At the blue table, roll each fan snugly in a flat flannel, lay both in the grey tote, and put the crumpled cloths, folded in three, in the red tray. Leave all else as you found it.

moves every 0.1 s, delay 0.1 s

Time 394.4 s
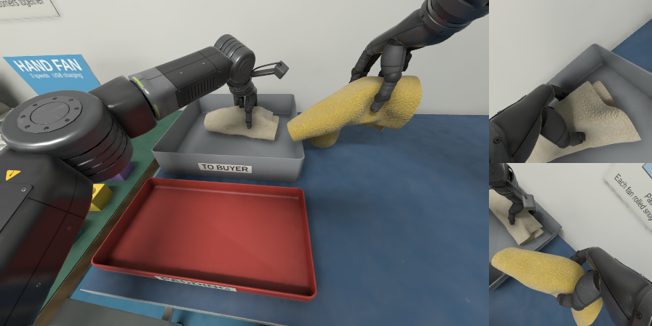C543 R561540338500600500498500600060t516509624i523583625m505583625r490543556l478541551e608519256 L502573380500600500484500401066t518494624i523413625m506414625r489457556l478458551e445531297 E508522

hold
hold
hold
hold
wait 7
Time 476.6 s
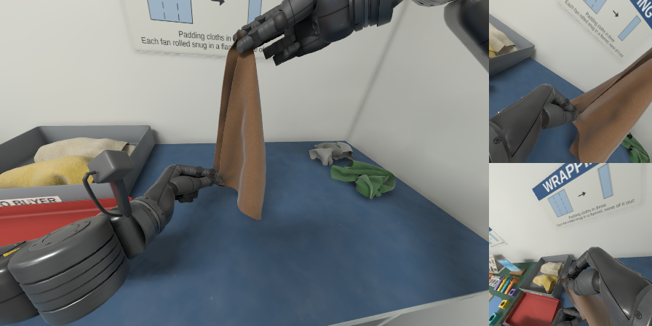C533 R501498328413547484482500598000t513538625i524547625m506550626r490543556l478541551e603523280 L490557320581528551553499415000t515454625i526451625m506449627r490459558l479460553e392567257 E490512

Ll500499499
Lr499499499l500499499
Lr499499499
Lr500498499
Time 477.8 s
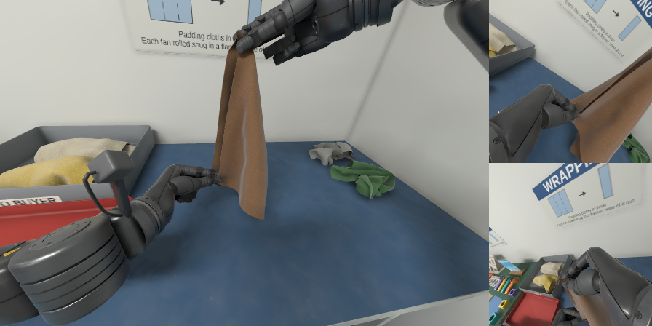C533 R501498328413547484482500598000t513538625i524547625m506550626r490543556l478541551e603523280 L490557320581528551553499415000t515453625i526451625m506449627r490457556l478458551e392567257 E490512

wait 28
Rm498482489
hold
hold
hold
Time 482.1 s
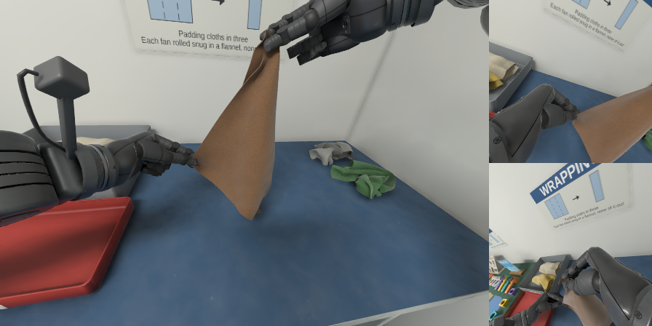C533 R511498327413546484482500598000t514538625i524547625m507550626r490543556l478541551e609526277 L477546321577552537543501410000t515453625i526451625m506449627r490457556l478458551e384548248 E490512

R515501502 L483468497494506513500
R513502501500500499500 L486468497495506514500
R512503502 L487468498495506514500
R511505502500500498500 L489467498495506515500
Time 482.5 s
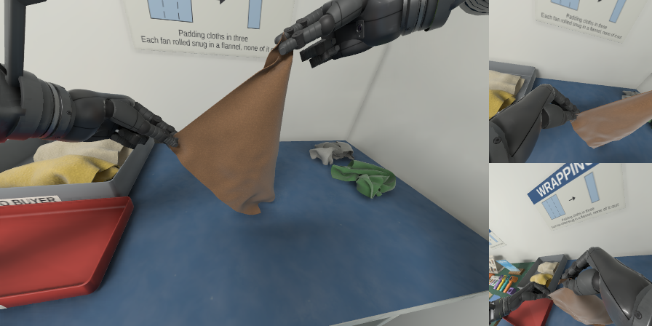C533 R517498328413547484482500598000t514538625i524547625m507550626r490543556l478541551e612528276 L470534320570567526535500407000t515453624i526450626m506449627r490457556l478458551e384538247 E490512

R509506501500500498500e505502496 L490467498495505515500
R507507500501500497500 L492466498496505515500
R506508500501500497500 L493465499496506515500
R505511500501500497500 L495465499496506516500e524468507
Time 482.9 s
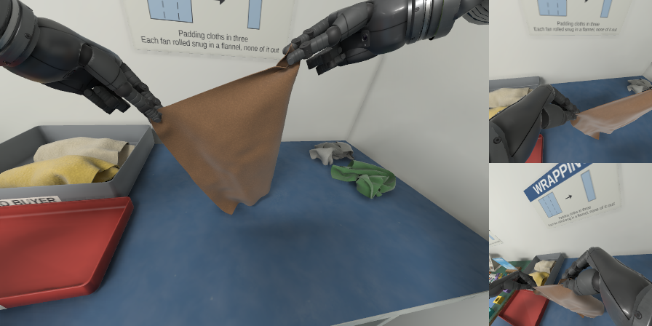C533 R520501329414549484482500598000t514538625i524547625m507550626r490543556l478541551e613529274 L466522319557581517528500404000t515453624i526449626m506450626r490457556l478458551e390528250 E490512

R504513500500500497500 L496466499497506516500e526469507
R502512499 L497471499498505513500e523474505
R501509499500500498500 L497478499498504510500e518481503
R500505500 L497487499
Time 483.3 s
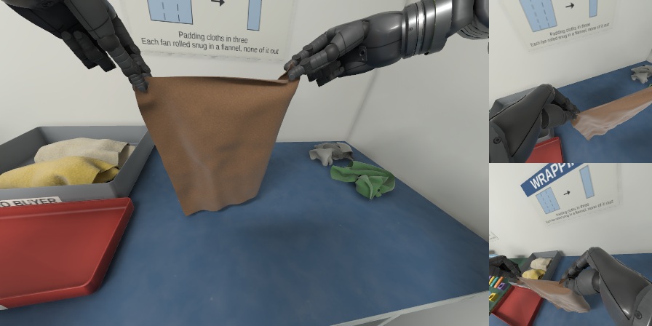C533 R521507330416552484482500598000t514538625i524547625m507550626r490543556l478541551e615531274 L464511319541591509520500402000t515453624i526449626m506450626r490457556l478458551e399516253 E490512

L498494498500501502500
R501500499
hold
L498499500
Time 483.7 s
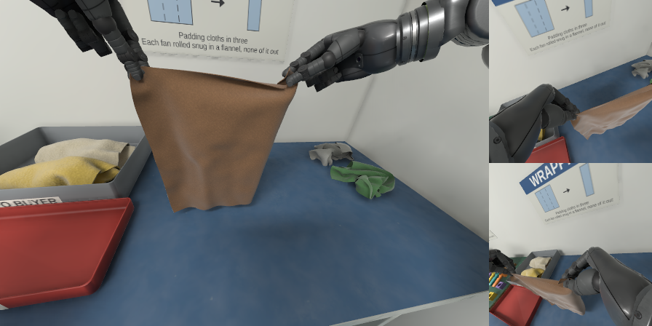C533 R521508330416553484482500598000t514539625i524547625m507550626r490543556l478541551e615531274 L464508319536593507518500402000t515453624i526449626m506450626r490457556l478458551e402513253 E490512

hold
hold
hold
hold
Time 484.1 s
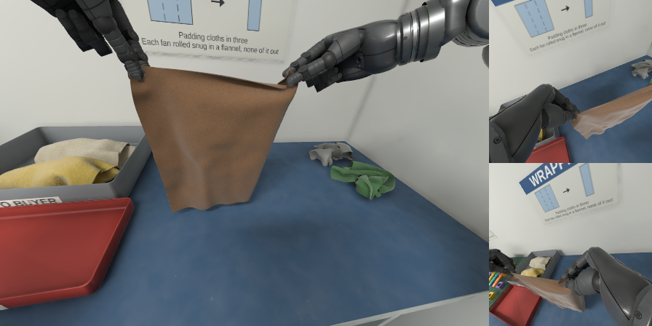C533 R521508330416553484482500598000t514539625i524547625m507550626r490543556l478541551e615531273 L464508319536593507518500402000t515453624i526449626m506450626r490457556l478458551e402513253 E490512

hold
hold
hold
hold
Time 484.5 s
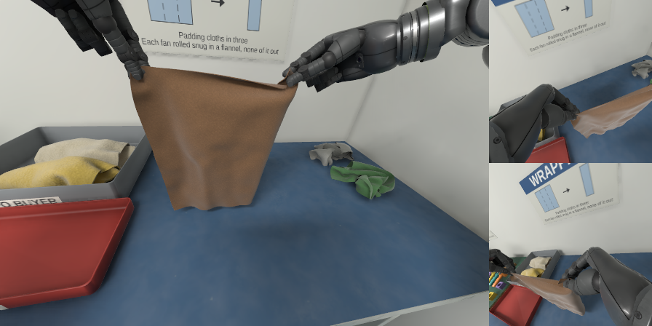C533 R521508330416553484482500598000t514539625i524547625m507550626r490543556l478541551e615532273 L464508319536593507518500402000t515453624i526449626m506450626r490457556l478458551e402513253 E490512

hold
hold
hold
hold
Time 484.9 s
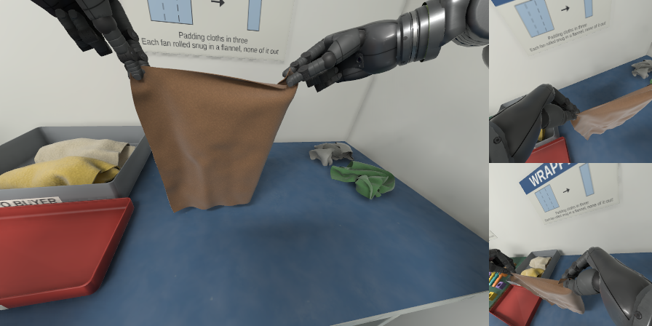C533 R521508330416553484482500598000t514539625i524547625m507550626r490543556l478541551e615532273 L464508319536593507518500402000t515453624i526449626m506450626r490457556l478458551e402513253 E490512

hold
hold
hold
hold
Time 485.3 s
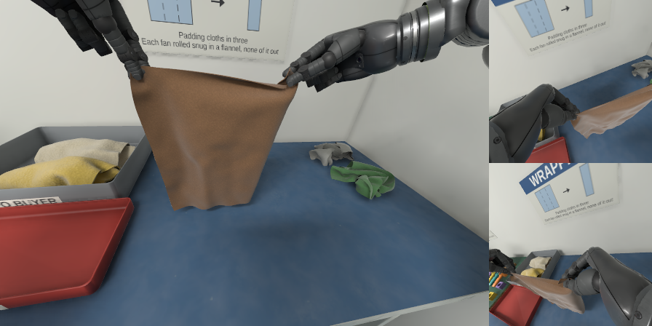C533 R521508330416553484482500598000t514539625i524547625m507550626r490543556l478541551e615532273 L464508319536593507518500402000t515453624i526449626m506450626r490457556l478458551e402513253 E490512

hold
hold
hold
hold
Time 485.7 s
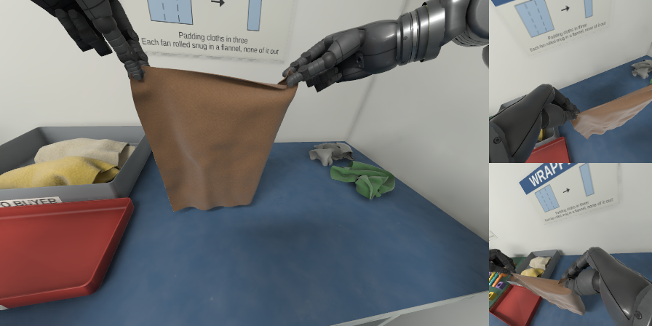C533 R521508330416553484482500598000t514539625i524547625m507550626r490543556l478541551e615532273 L464508319536593507518500402000t515453624i526449626m506450626r490457556l478458551e402513253 E490512

hold
hold
hold
hold
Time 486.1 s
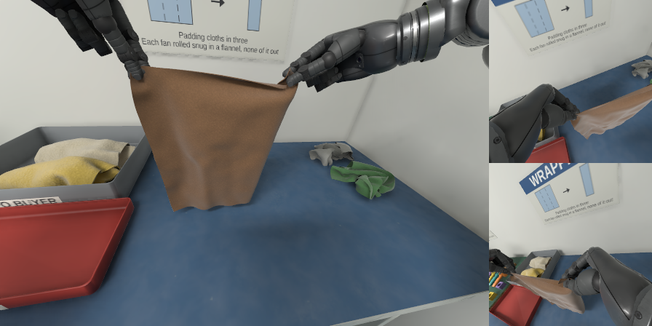C533 R521508330416553484482500598000t514539625i524547625m507550626r490543556l478541551e615532273 L464508319536593507518500402000t515453624i526449626m506450626r490457556l478458551e402513253 E490512

hold
R499506499 L500498500500500501500
R498514499 L502496500
R496525499501501499500 L505492501500499503500
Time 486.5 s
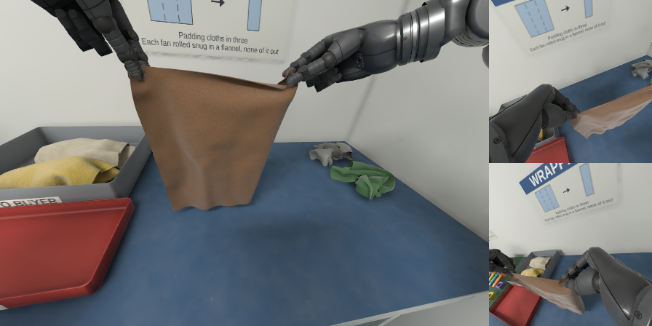C533 R521509330416553484482500598000t514539625i524547625m507550626r490543556l478541551e616532273 L464508319536593507518500402000t515453624i526449626m506450626r490457556l478458551e403513253 E490512

R495531499 L508490502500499504500
R493536498 L511487502499500506500
R492537497500500501500 L512487502499500506500
R489537497 L514487502499500507500
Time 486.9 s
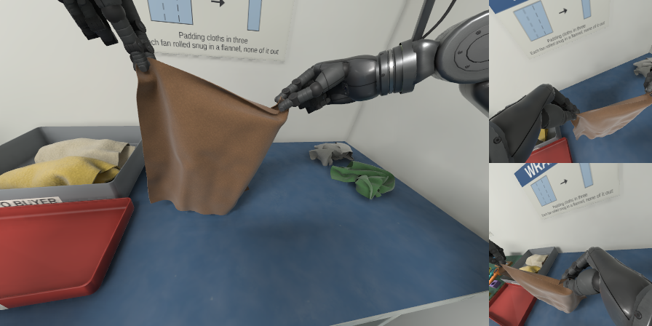C533 R519520330417553486483499598000t514539625i524547625m507550626r490543556l478541551e618537272 L466505320531595506518500402000t515453624i526449626m506450626r490457556l478458551e408509254 E490512

R487537496499500502500 L515487502499500507500
R485533496499500503500e502510500 L516487501499500507500
R483530496499500504500 L515487501499500507500
R478527495500500504500 L513487501499500507500
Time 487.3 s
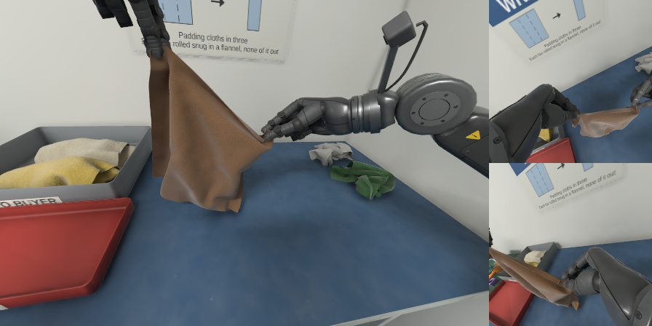C533 R515534329415551485483500598000t514539625i524547625m507550626r490543556l478541551e620542271 L472500321522597504518500402000t515453624i526449626m506450626r490457556l478458551e418503256 E490512

R473525494499500504500 L512487501500500507500
R473520494499500503500 L509489501500500506500
R478514496499500503500 L506492500500500505500
R487507497 L502495499
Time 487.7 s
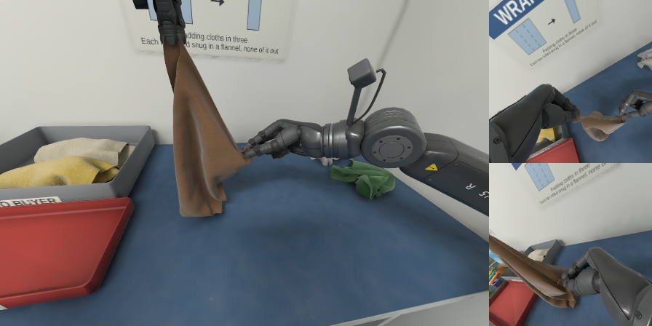C533 R505543327412545484483500598000t514539625i524547625m507551626r490543556l478541551e618545274 L477497322513599503518500402000t515453624i526450626m506450626r490457556l478458551e429499256 E490512

L500496498
hold
L499497498
hold
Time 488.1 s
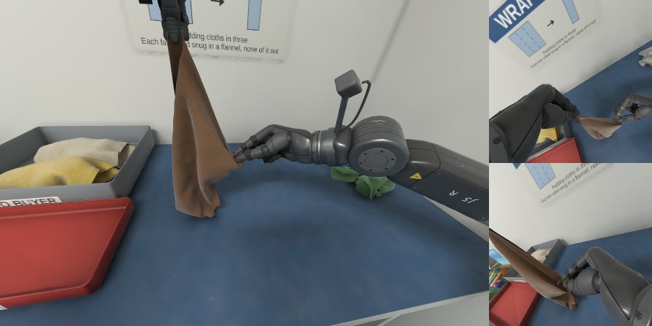C533 R502545327411543484483500598000t514539625i524547625m507551626r490543556l478541551e617545275 L478496322510599502518500402000t515453625i526450626m506449626r490457556l478458551e431498256 E490512

hold
R499499499500500500500
hold
hold
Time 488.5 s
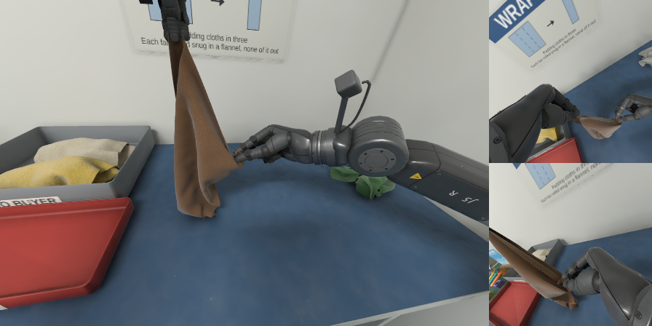C533 R502545327411543484483500598000t514539625i524547625m507551626r490543556l478541551e617545275 L478496322510599502518501402000t515453624i526450626m506449626r490457556l478458551e431498256 E490512

hold
hold
Rt504532485i496489495m498487492r500499501l500500501
Rt502509495i500506500m499504497r500499502l500500503
